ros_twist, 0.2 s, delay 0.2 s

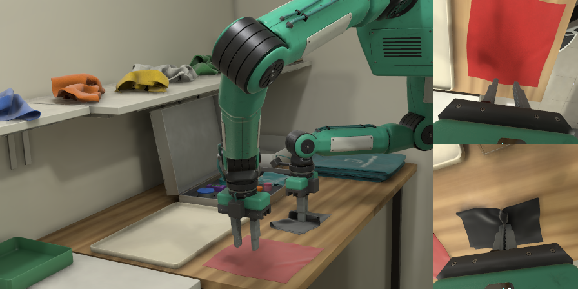R 342 5 14, -1 0 -100, -7 -100 0, 3. L 331 366 69, 0 -7 -100, -100 3 0, 34. Base. Camera -279 1518 585, 50 -84 -21, -87 -50 -4

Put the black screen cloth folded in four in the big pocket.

right_twist: {linear: {x: 0.000, y: -0.001, z: 0.059}, angular: {x: 0.00, y: 0.00, z: 0.00}}
right_gripper: {position: 0.000}
left_twist: {linear: {x: 0.000, y: 0.000, z: 0.000}, angular: {x: 0.00, y: 0.00, z: 0.00}}
left_gripper: {position: 0.034}
cmd_vel: {linear: {x: 0.000, y: 0.000}, angular: {z: 0.00}}
